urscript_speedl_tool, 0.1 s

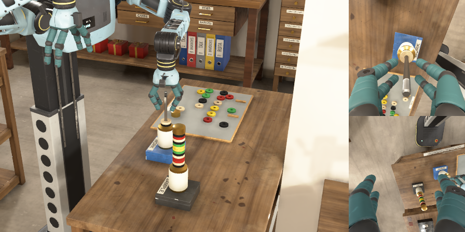R -288 501 1303, 0 100 0, 52 0 86, 112, tips 19 -66 131, 19 66 131, -19 66 131, -19 -66 131. L -23 759 1505, 0 100 0, -99 0 15, 32, tips 19 24 131, 19 -24 131, -19 -24 131, -19 24 131. Base. Camera 953, 0 47 88, 100 -1 0

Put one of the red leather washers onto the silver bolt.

speedl(in_tool([0.001, 0.003, -0.001, 0.00, 0.00, 0.00]), a=5) # right
rq_move(0) # right
set_thumb([0.000, 0.000, 0.000]) # right
set_index([0.000, 0.000, 0.000]) # right
set_middle([0.000, 0.000, 0.000]) # right
set_ring([0.000, 0.000, 0.000]) # right
speedl(in_tool([-0.236, -0.031, 0.034, 0.00, 0.00, 0.00]), a=5) # left
rq_move(181) # left
set_thumb([0.000, 0.000, 0.000]) # left
set_index([0.000, 0.000, 0.000]) # left
set_middle([0.000, 0.000, 0.000]) # left
set_ring([0.000, 0.000, 0.000]) # left
set_base([0.000, 0.000, 0.00])
